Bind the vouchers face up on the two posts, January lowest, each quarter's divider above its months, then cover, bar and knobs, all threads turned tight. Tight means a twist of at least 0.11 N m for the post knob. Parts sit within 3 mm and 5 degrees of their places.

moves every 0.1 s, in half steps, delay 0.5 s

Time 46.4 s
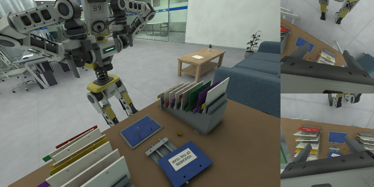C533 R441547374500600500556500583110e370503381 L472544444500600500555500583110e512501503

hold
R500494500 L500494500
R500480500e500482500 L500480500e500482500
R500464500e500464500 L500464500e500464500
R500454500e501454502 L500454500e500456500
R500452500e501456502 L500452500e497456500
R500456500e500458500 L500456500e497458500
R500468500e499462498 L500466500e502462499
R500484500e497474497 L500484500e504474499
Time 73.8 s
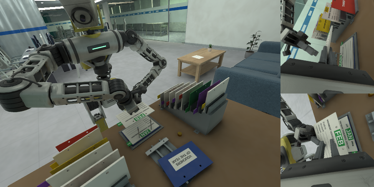C533 R481602372516586549548537420019e404540327 L474612376483500402500600500005e528585480

R490450405484494505500 L498518501
R490450405484494505500 L500520500
R490452405483494504500 L500516500
R484456405483494504500 L500510500
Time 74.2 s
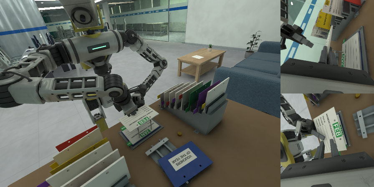C533 R480594357513590542549531418019e401534326 L478613371484500401500600500005e528586477

R476460404483494504503
R466466404481494505500
R459474405480494504500
R452482405480494504500e482480500
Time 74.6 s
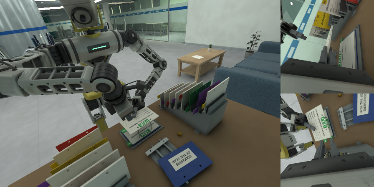C533 R477583336508595531552522417019e401527326 L478617371483500401500600500005e527587476

R447490409481494505504e480480501
R449494421483496504500e476490499
R453498435485496504500
R463502455490496503500
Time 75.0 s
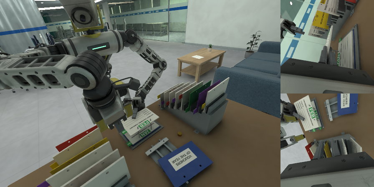C533 R471574315504598518555512418022e399522327 L478618371484500401500600500005e527587476

R476502470493498501500
R489500486496500501500
hold
hold
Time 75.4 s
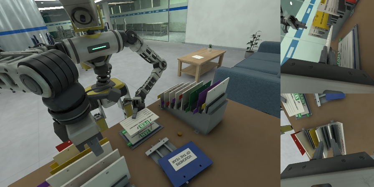C533 R460572296501600504558503419026e395520326 L478618371484500401500600500005e527587476

hold
hold
R502516499 L500500500500500500523
R502534499 L501500502500500500540
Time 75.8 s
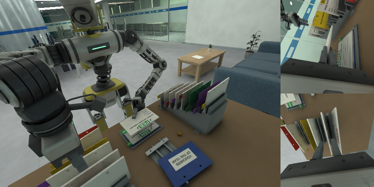C533 R456572291500600500559500419026e393520326 L478618371484500401500600500005e527587476

R500554497 L500500500500500500540
R499564498 L500500500499500498540
R500558500 L500500500500500500540
R501540502500498500474 L500500500500500500540
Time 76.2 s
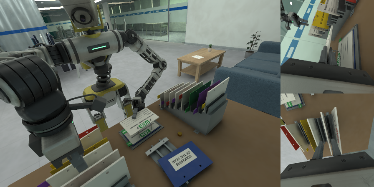C533 R456573291500600500559500419026e393520326 L478618371484500401500600500005e527587476

R501518502 L500498500500500500540
L498500501500500500540
L495500507500500500522
R500500500 L489498514
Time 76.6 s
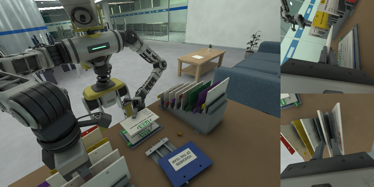C533 R456586290500600500559500419026e393526325 L478618371484500401500600500037e527587476

R500498500 L482498525
R500492500 L475496533499502498497
R500480500 L471488537495502497500
R500466500 L470476532491504495489
